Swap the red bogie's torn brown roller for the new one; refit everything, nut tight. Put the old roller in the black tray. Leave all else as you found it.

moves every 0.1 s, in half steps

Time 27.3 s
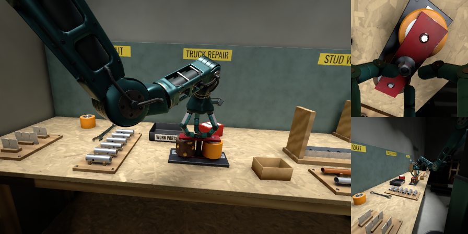C516 R522559393500600500495500400032t500474638i520511636m480512636e473517333

R484500521500504500500t500504498
R499498524500504500500t500502499
R516500516500504500500
R523500515500504500500t500499500
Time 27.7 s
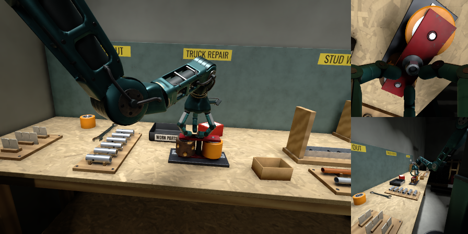C516 R521559395500600500492500400030t500477636i520512636m480512636e473516334

R520500525500504500500
R509500529500504500500
R503498529500504500500
R514498517
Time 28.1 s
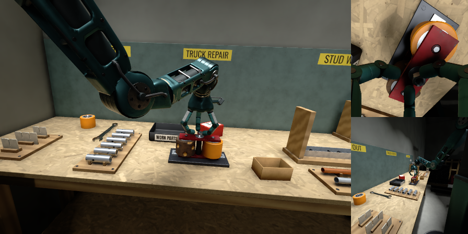C516 R524559400500600500489500401032t500476636i522513637m480512636e475513338

R528498503500504500500
R521500485
R505500478502504499500
R503500469500504500500
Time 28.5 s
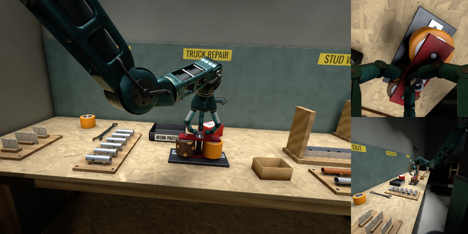C516 R527559400500600500487500401031t500476636i520512636m478512637e477512338

R510500468500504500500m502499499
R519500476500504500500
R522502482m503498499
R505500481500504500500
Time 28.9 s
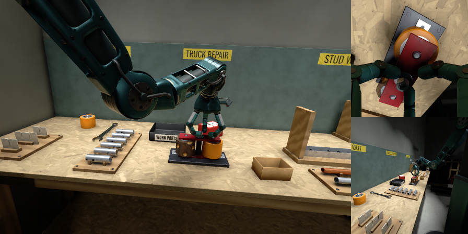C516 R530559394500600500483500401031t500476636i520511636m478513637e477513335

R485500476500504500500m504498499
R477500488500504500500m501499499
R479498507500504500500m499500500
R476500515t500501500
